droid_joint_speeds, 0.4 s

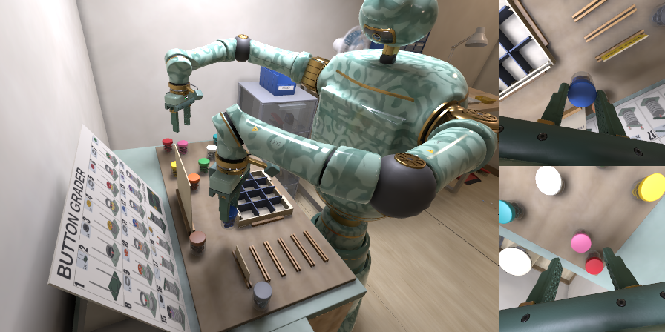R joints 113 61 -109 89 -114 101 -136, 515 -401 131, 0 0 -100, 76 65 0, 58. L joints 99 17 -91 82 125 -108 51, 528 57 123, 0 0 -100, 75 66 0, 37. Torso joints 304. Base. Camera 729 470 552, -42 -72 -55, -89 45 9

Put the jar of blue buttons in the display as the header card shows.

[0.00, 0.00, 0.00, 0.00, 0.00, 0.00, 0.00, 0.47, 0.07, -0.43, -0.08, 0.05, 0.02, 0.10, 0.43, 0.69, 0.000, 0.000, 0.000, 0.000]
